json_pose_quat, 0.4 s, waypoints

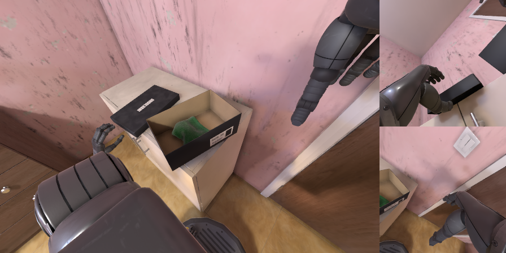R 365 52 344, 0 0 -100, 100 0 0, 96, tips 15 -12 123, 21 106 124, 4 106 125, -13 107 122, -28 104 102. L 147 610 21, 99 13 8, 8 1 -100, 64, tips 15 -7 124, 21 -86 125, 4 -86 125, -12 -87 121, -28 -89 109. Camera 129 60 483, 42 50 -76, 68 -72 -11
{"right": {"position": [0.365, 0.052, 0.344], "rotation": [0.000, 0.707, 0.708, 0.000], "gripper": 0.096, "thumb": [0.015, -0.012, 0.123], "index": [0.021, 0.106, 0.124], "middle": [0.004, 0.106, 0.125], "ring": [-0.013, 0.107, 0.122], "little": [-0.028, 0.104, 0.102]}, "left": {"position": [0.147, 0.610, 0.021], "rotation": [0.554, -0.510, 0.445, -0.484], "gripper": 0.064, "thumb": [0.015, -0.007, 0.124], "index": [0.021, -0.086, 0.125], "middle": [0.004, -0.086, 0.125], "ring": [-0.012, -0.087, 0.121], "little": [-0.028, -0.089, 0.109]}}

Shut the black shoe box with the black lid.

{"right": {"position": [0.365, 0.052, 0.343]}, "left": {"position": [0.194, 0.617, 0.017], "rotation": [0.553, -0.506, 0.447, -0.489], "thumb": [0.015, -0.008, 0.124], "ring": [-0.012, -0.086, 0.121], "little": [-0.028, -0.088, 0.109]}}
